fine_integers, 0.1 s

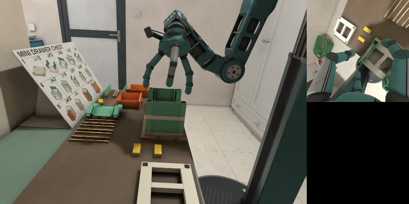R 289 292 203, -9 50 -86, 36 -79 -50, 93, tips 0 -17 152, 63 36 153, -64 37 153. Base. Camera 138 769 345, 35 -86 -38, -92 -40 5
28890,29230,20269,-25553,-5120,-103,9252,0,-1660,15188,6315,3646,15281,-6423,3708,15295,0,0,0

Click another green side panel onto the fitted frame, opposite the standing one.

29151,28671,18588,-28572,-5655,-2447,8236,0,-1952,15273,5387,3109,15235,-5545,3221,15245,17,-1,-3
